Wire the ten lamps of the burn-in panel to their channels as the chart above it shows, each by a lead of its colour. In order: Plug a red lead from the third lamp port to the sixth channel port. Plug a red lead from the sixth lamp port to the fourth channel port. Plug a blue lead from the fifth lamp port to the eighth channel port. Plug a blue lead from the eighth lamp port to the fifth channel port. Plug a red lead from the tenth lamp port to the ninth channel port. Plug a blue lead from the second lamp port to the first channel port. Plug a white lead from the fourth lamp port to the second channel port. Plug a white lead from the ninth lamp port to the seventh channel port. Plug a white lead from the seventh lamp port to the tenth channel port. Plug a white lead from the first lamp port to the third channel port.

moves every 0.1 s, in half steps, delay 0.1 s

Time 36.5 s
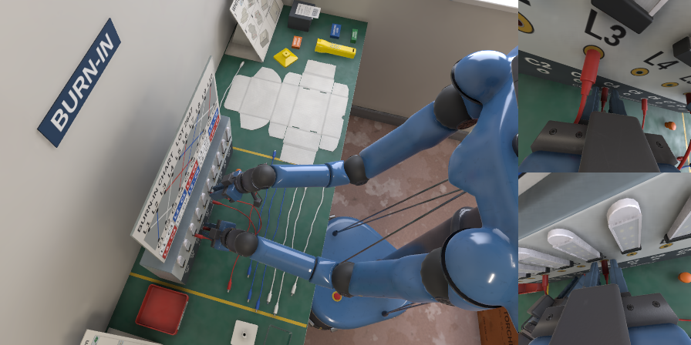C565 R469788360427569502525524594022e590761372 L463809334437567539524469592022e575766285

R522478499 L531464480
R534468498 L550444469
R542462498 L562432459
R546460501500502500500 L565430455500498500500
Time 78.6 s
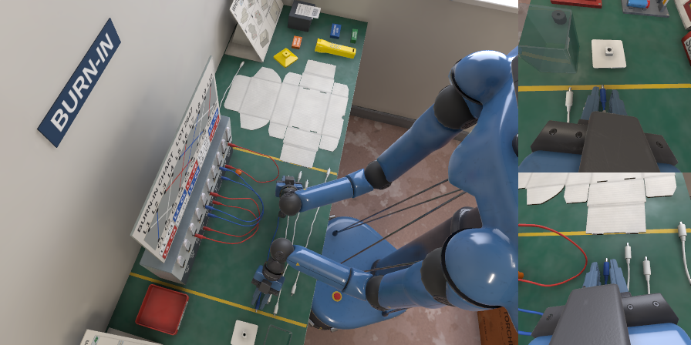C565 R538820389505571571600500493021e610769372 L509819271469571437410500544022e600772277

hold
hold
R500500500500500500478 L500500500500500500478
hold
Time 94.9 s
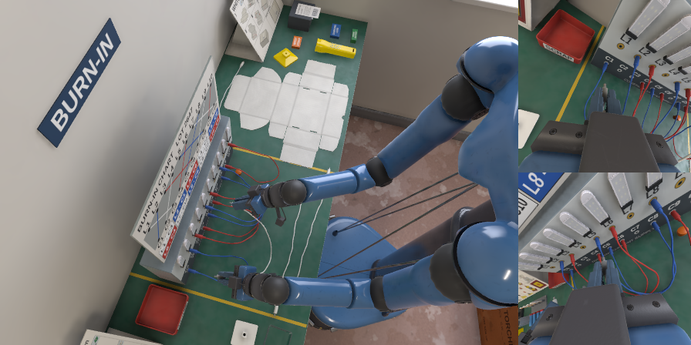C565 R486777343424565501535540585010e603756368 L477789291433568530515472595011e594761275

R454522459492482502500 L466542534504518500500
R453532477496490500500 L454558540502508500500
R452538491 L448566541
R454536497 L450562539
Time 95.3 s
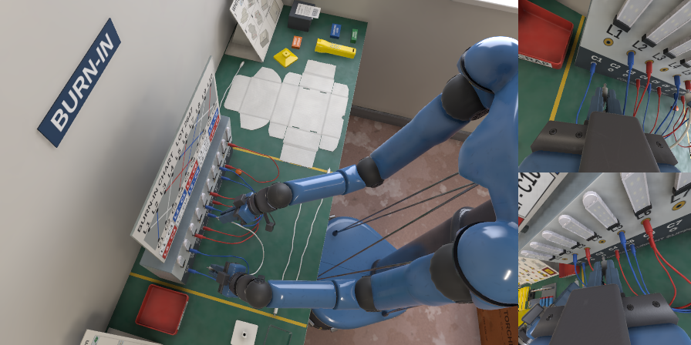C565 R475782335424563488523544587010e595752366 L468799299438567540525469592011e583759275

R464528500 L462548538
R474520501 L476534535
R484510501 L488516527
R492502504 L493504518
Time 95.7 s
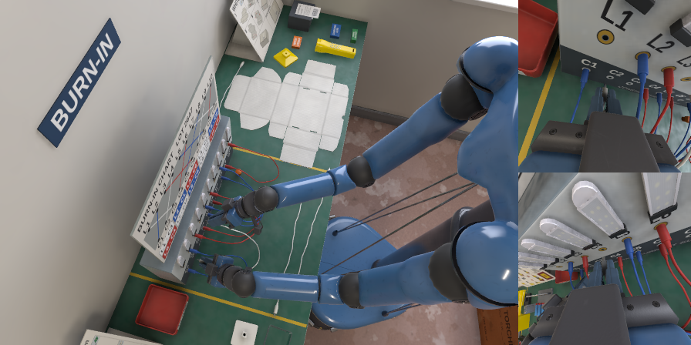C565 R468788334424564488524544587010e589749365 L460809307438567540525469592011e576757277

R494498504 L494498508
R494500502 L496500504
L498500502
hold
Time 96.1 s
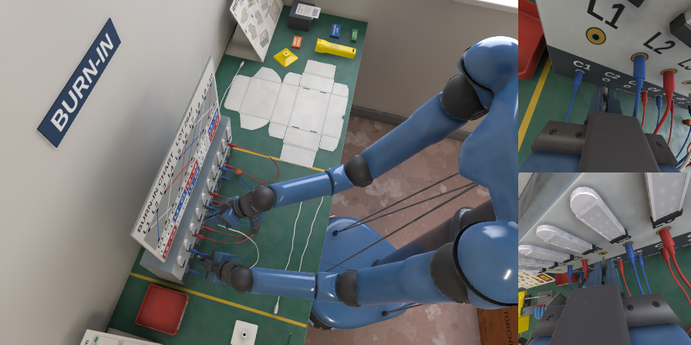C565 R466788335424564488524544587010e587748365 L459810309438567540525469592011e574757278

L500498500
hold
hold
hold
R498500500 L498500500500502500500
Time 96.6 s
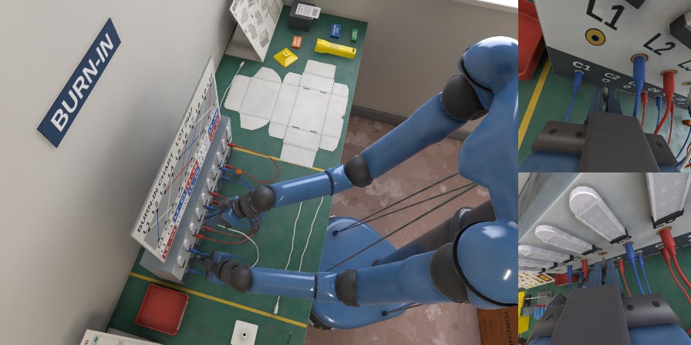C565 R466788335424564488524544587010e587748365 L459809309438567540525469592011e574757278

R494500502 L494500502500504500500
R488500503 L488498505500504500500
R482498505 L480498507
R478498507 L478498507500502500500
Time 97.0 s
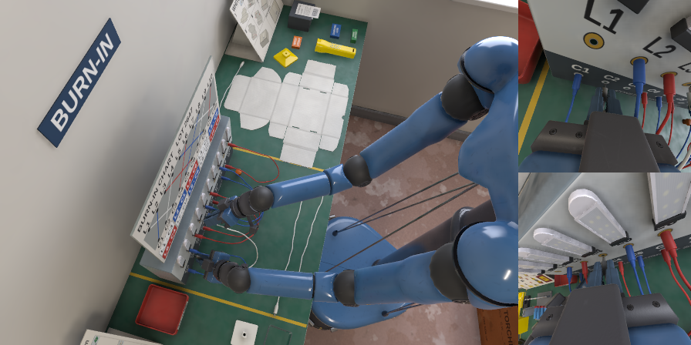C565 R464788335424564488524544587011e585747365 L457809309439567541527469591011e571756278

R478498507 L475498509
R478500507 L473498509
R478500505 L475498509
L478500507
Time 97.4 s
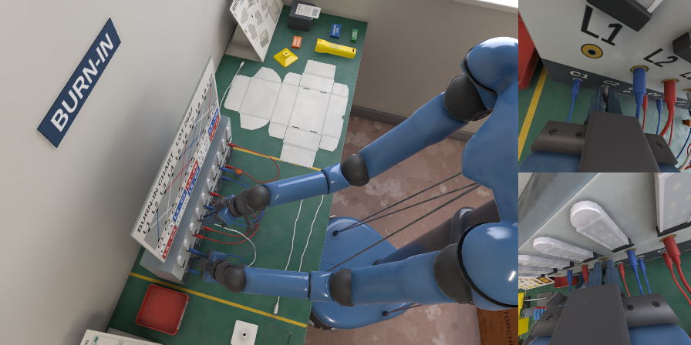C565 R463788335425565488524544587010e583745365 L455809310440568541528469591011e568754278

R482500505
hold
hold
R490500503 L488498505
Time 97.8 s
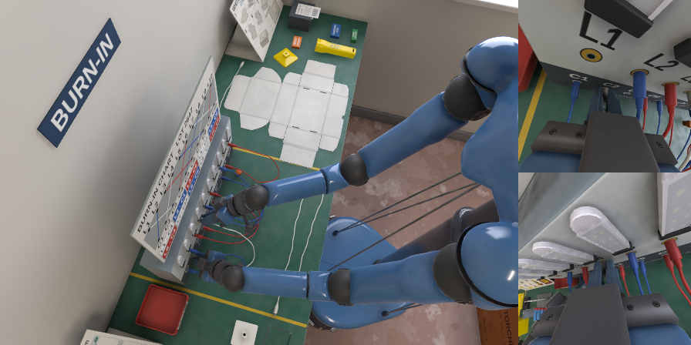C565 R462788336424564488524544587010e582745365 L455810310440569541528469591011e567754278

R496498502 L494498504
R504498500 L500498502
R508498498 L504498500
L506498500
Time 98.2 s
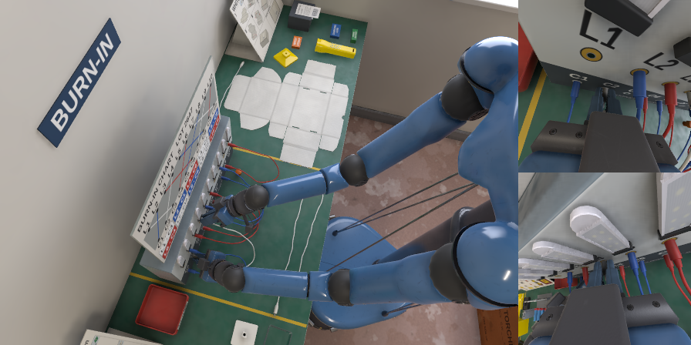C565 R462788336424564488524544587010e584746365 L455810310439568541528469591011e570755278

hold
hold
R504498500 L502498502
R500498502500500500511 L500498502500500500511
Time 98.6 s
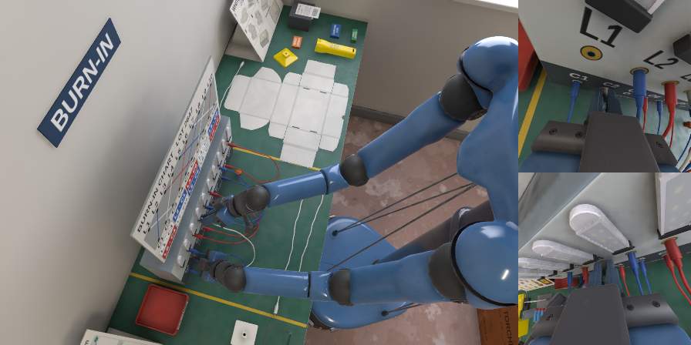C565 R462788336424563489524544587010e584746365 L455810310439567541528469591011e570755278

hold
hold
hold
hold
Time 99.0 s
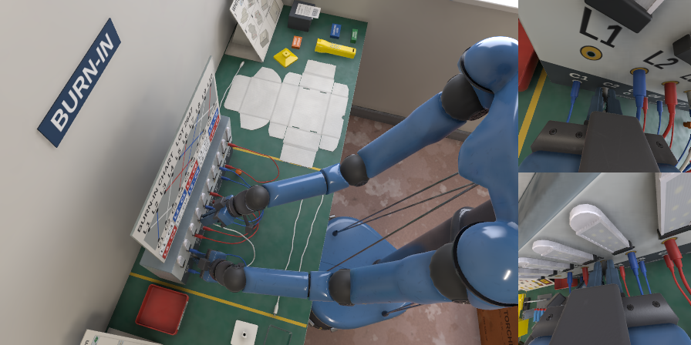C565 R462788336424563488524544587020e584746365 L455810310439567541527470591016e570755278

hold
hold
hold
hold
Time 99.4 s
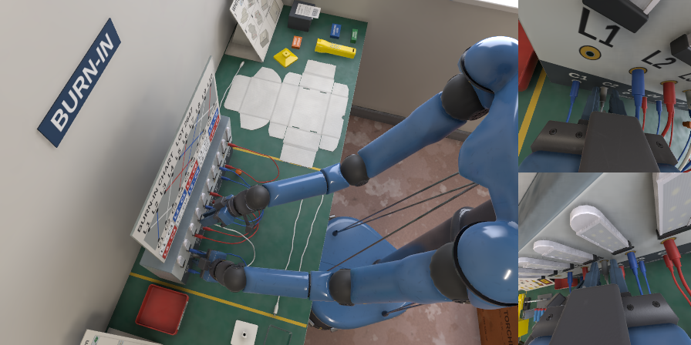C565 R462788336424563488524544587021e584746365 L455809310439567541528469591022e570755278

R500500500
R502498500 L504496498
R506494500 L508490494
R516486503 L521474485
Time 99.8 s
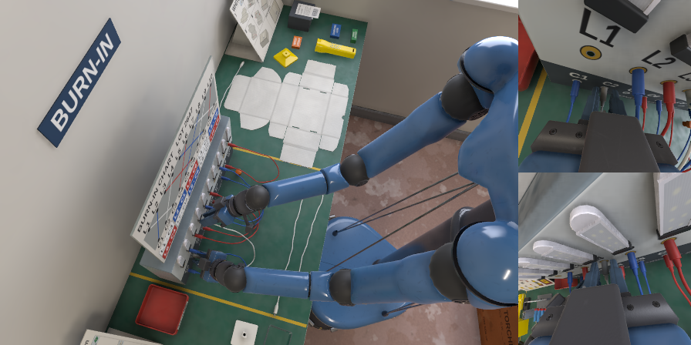C565 R462788336424563488524544587021e584747365 L456809310439567541528469591022e571755278

R530476504 L540452472
R542468504 L556438461
R548462505 L565430455
R553464513502504500500 L565434453500496500500
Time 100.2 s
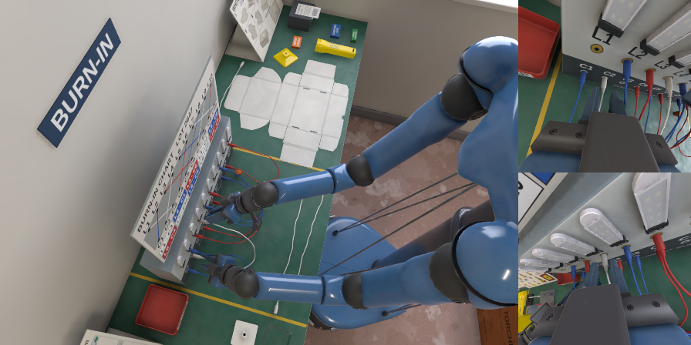C565 R471781337424563488524544587021e592751367 L467796302439567541527470591022e583759276

R559472523504512498500 L561448453498488500500
R566484534506522496500 L553466455496480502500
R574492544508530496500 L546484456494472502500
R579498552510534497500 L542496458492466502500
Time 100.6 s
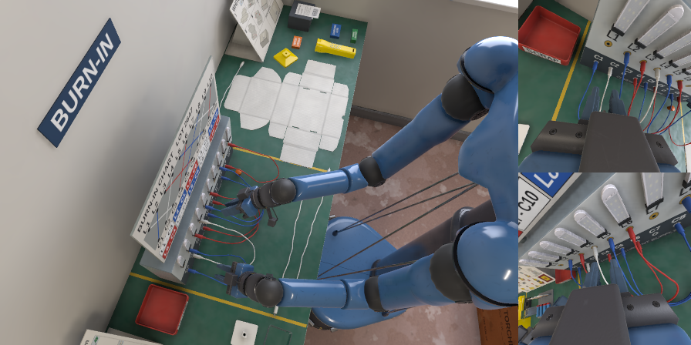C565 R485777344424565502537540584021e603756369 L480788292433568530514472595022e598762275

R581500555512538495500 L542500460492462502500
R581502553510538493500 L544500460492462500500
R581506553510538493500 L544502460492462500500
R581516551511538491500 L544510462492462500500
